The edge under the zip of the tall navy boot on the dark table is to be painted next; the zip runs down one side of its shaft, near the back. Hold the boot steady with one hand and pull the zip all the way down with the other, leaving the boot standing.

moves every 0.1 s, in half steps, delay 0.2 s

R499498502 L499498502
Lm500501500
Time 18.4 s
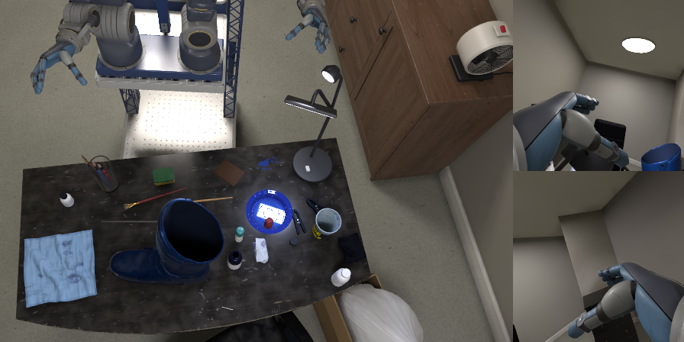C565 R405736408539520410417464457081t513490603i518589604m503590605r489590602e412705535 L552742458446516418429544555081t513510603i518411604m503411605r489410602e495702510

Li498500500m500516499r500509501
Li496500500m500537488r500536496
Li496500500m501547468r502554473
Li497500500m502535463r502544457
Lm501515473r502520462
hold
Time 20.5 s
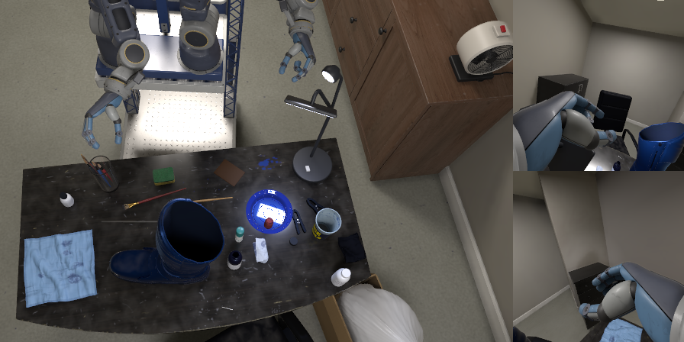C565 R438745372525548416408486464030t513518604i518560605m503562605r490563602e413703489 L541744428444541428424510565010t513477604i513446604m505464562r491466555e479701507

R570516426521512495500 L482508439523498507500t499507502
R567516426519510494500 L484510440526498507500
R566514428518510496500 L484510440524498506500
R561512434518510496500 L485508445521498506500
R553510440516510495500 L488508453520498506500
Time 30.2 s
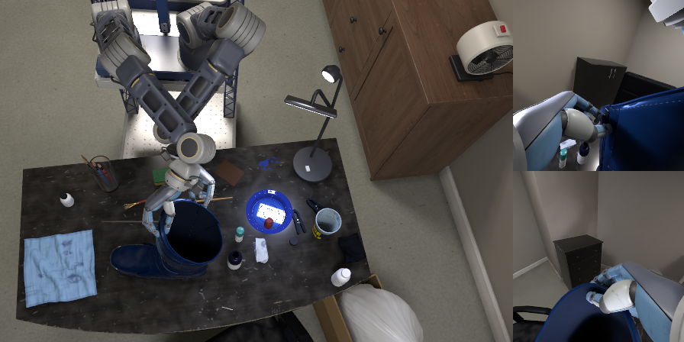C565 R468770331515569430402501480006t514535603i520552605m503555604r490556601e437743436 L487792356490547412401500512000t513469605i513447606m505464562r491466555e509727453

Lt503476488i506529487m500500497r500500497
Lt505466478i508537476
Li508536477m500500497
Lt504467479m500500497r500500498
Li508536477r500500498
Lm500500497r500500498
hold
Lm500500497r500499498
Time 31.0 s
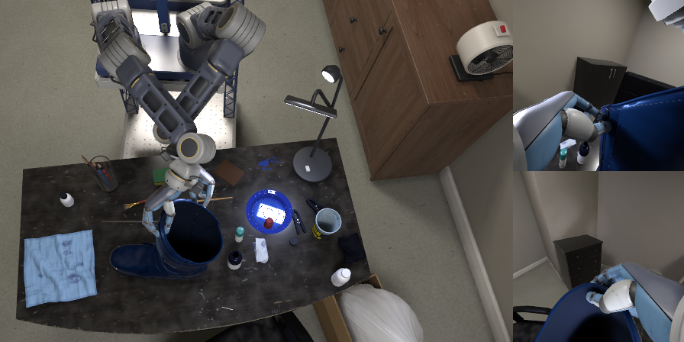C565 R468770331515569430402501480006t514535603i520552605m503555604r490556602e437743436 L487792356490547412401500512000t514466604i513450606m505463557r491466550e509728453

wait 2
L497504501t503467480m500499498r500499498
L496514500500502500500
L494528499
L491542495
L489556495e506542462
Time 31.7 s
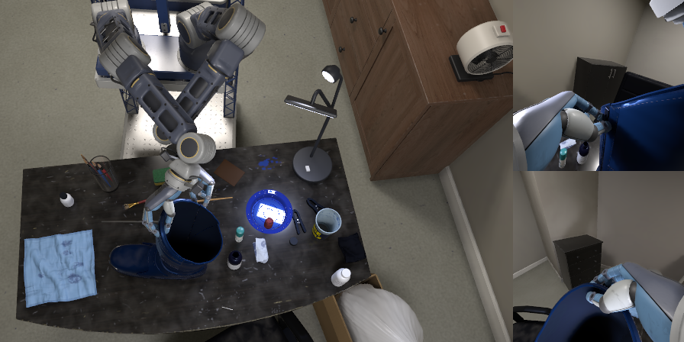C565 R468770331515569430402501480006t514535603i520552605m503555604r490556602e437743436 L487794356489547412401500512000t514466604i513450606m505462553r491464547e509729451

L490564493e506550458
L490570493e502552456
L490572493e498554456
Rt503529481i496478489m501492497r500496499 L488574492e495556457
L491574491e494558459
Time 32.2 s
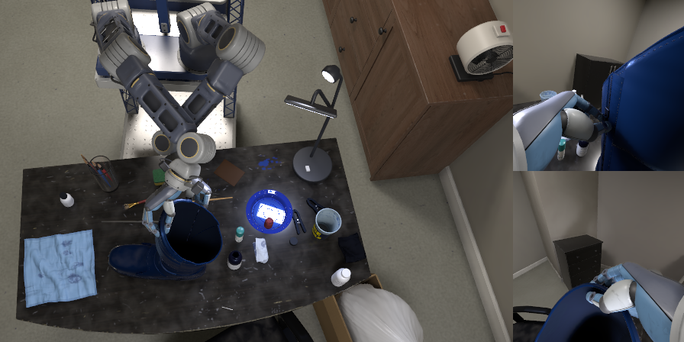C565 R468769331515569430402501480006t514535603i520551605m503555604r490556602e437743436 L484809354489547412401500512000t514466604i513450606m505462553r491464547e510741441

L491574491e495560461
L491572491e490560463
L491572491e490560466
L491572491e490562468
L493570492e490560472
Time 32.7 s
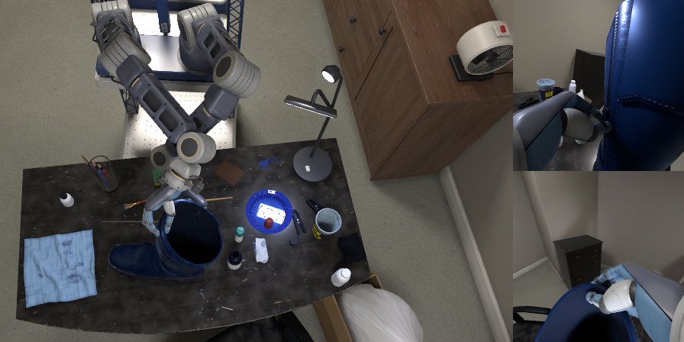C565 R468769331515569430402501480006t514535603i519551605m504555604r490555601e437743436 L481828351489547412401500513000t514466604i513450606m505462553r491464547e508755431

L493566492e488558476
L492560494e490554479
Rt503530482i498479490m500493498 L494554495
L495544497
L496536498t501467480i508536476
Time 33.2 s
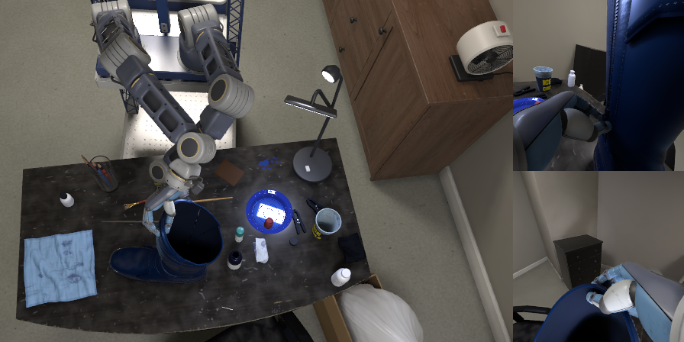C565 R468770331515569430402501480006t513535603i519551605m504555604r490555601e437743436 L479844349489547412401500512000t514466604i513450606m505462553r491464547e505767426

L498526499
L499518502
Ri500480491
hold
L504512505
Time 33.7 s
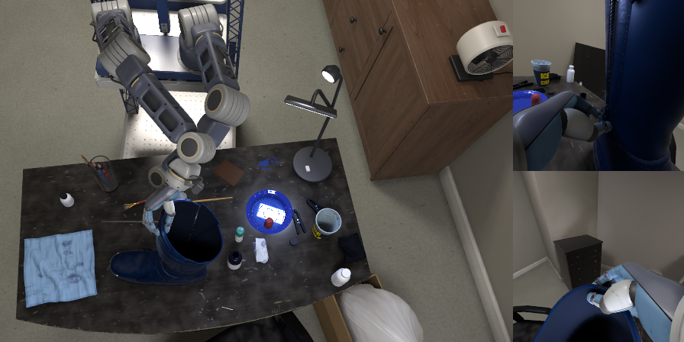C565 R468770332516569430402501480006t512535603i517551605m504555604r490556602e437743436 L478851348489546412401500513000t515467604i514451605m505462553r491464547e503773424

hold
hold
R501498503500500500500
hold
hold
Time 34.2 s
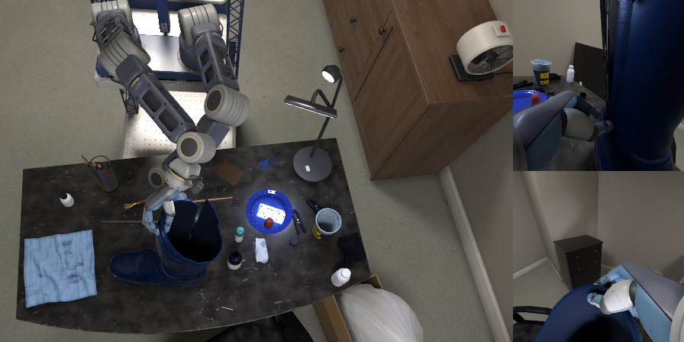C565 R468769332516569429402501480006t511535603i514551604m504555604r490556602e437743436 L478851348489546412401500513000t516467604i514451605m505462553r491464547e503773424

hold
R501498503500500500500
hold
R501498503 Lt498466479i507535477
hold
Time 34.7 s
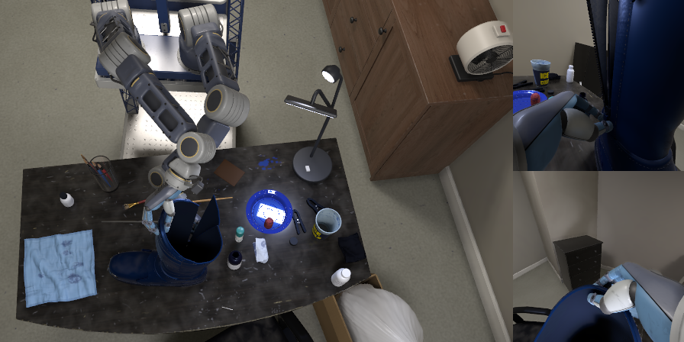C565 R468769331515569429402501480006t511535603i514551604m504555604r490555602e437743436 L478851347489546412401500513000t516467604i514451605m505462553r491464547e503773424

Rt506527484i502481492m500494497 Lt500470483i506532480
Rt503513494i501492497m500497499r500498500 L502506505t498485494i503516494
Rt500499500i501500500m500501500r500501500 L500498504t500500499i500499500
Rt500498500i501502500m501503500r500503500 L498496504t499502500i498497500
Rt500496500i499504500m500504500r500505500 Lt499504500i496496499
Rt501482501i500513500m500513500r500513500 L501498512t498509500i498492499m500501503r500501503
Rt501488502i501509501m500506501r500507500 L502498523t496509500i498494500m500502504r500502505
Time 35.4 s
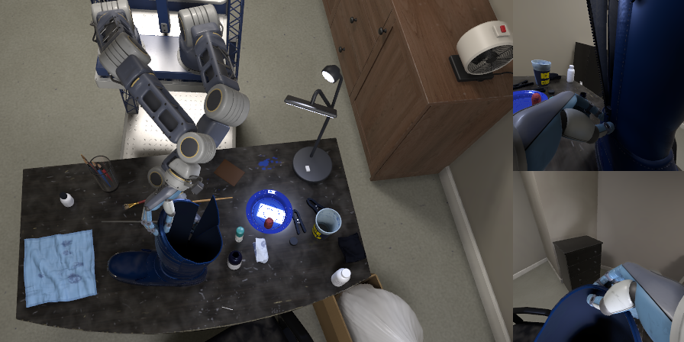C565 R468769331515569429402501480012t511533603i514555605m504559604r489559602e437743436 L477851348489547412401500512003t517471604i514449605m505462553r491464547e503773424

R503494508t501483501i503516500m500510501r500514499 L505490539t496506500i499497500m500500505r500502505
R501486512501498498500t501489500i504513499m500503500r500505500 L507478553t497501500m500500505r500501505
R499470520t501492500i503507499r500501500 L512458556m500500502
R493454526501500498500i501496500m500498500r500496500 L517438547m500500502
R495442531r500497500 L519428537m500500502r500500501e528438532
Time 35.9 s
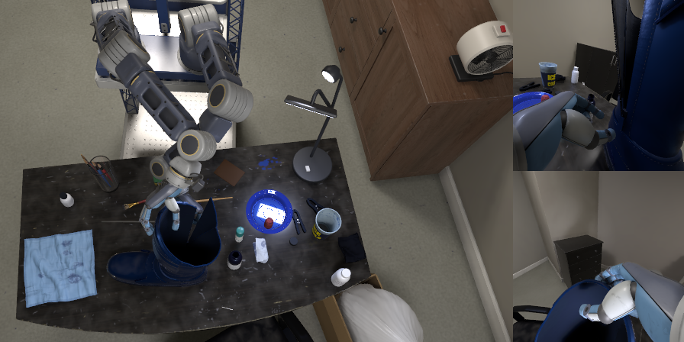C565 R468766333516569430402502479047t512512604i518575605m503569605r489572602e436741437 L479847358489547412401500513013t513478604i513443605m505464559r491466554e506766427

R494438533 L521426533
R495438531i500498500 L519428532m500500502
R497438528 L516434531m500500502
R498450521 L513448522
R498466517 L510464516
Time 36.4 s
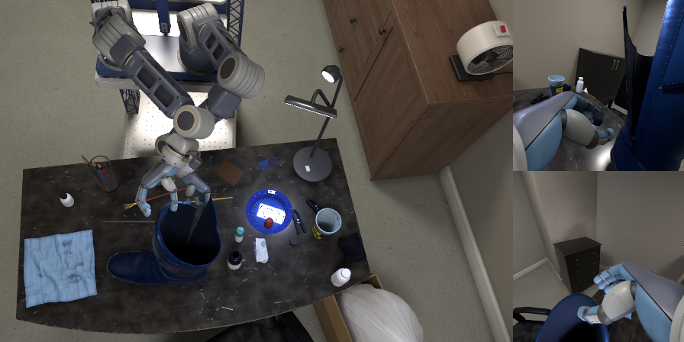C565 R467751341516570430402502479045t512511604i518569605m503568605r489569602e434733443 L484828367489547412401500513012t512478604i513443605m505464561r491466555e512749436

R499480511 L504480509
hold
hold
hold
L506490496t500498500
L516478490t500495500i500503500
